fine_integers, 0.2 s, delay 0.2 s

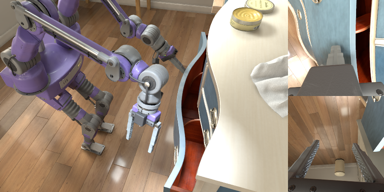R 541 -389 246, -11 -36 -93, 96 -29 -1, 78. L 608 78 169, 69 0 -72, 71 -17 68, 0. Camera 685 -707 881, -23 61 -76, 95 30 -5
54064,-38904,24589,23115,17232,-4557,7770,60803,7850,16884,19480,16341,7773,0

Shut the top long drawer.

54136,-38928,24518,23124,17235,-4553,7770,68907,7749,16943,19202,16128,8093,33
